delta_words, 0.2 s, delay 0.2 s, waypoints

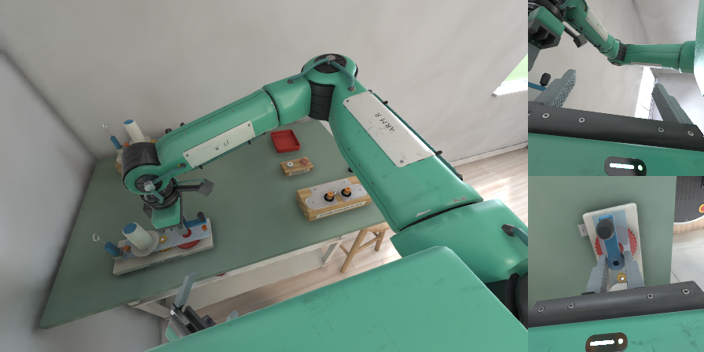R -207 461 246, 0 100 0, 28 0 -96, 23. L -107 449 83, 36 -70 61, 80 -11 -59, 110. Base. Head -17 48. Camera 546, 0 74 67, 100 0 0

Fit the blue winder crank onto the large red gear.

R left 1 down 5 away 1 ccw 1 close 23 L right 0 tipaway 0 B500500500 E501500
